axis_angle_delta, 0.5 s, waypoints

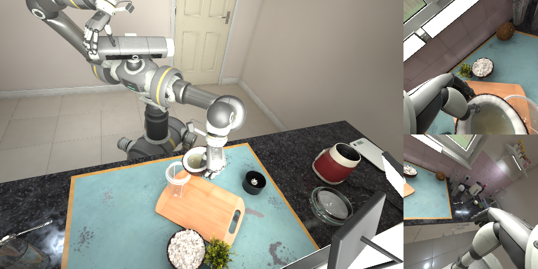R 366 16 433, 0 0 -100, 100 0 0, 81, tips 13 -10 103, 18 89 104, 3 90 105, -11 90 102, -24 88 86. L 531 534 232, -12 -28 -95, -71 -65 27, 11, tips 13 -27 104, 18 -50 106, 3 -51 105, -10 -45 102, -23 -47 92. Camera 897 622 754, -69 -22 -70, -42 90 14

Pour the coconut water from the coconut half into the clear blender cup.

right position: 0.0 0.0 0.0
left position: 0.4 -0.6 0.4; rotation: 0.86 0.51 0.00 14.9; gripper: 0.0; thumb: 0.3 -3.5 -1.8; index: -0.2 2.1 -1.0; middle: 0.1 1.0 -0.4; ring: 0.0 0.5 -0.2; little: 0.0 0.0 0.0
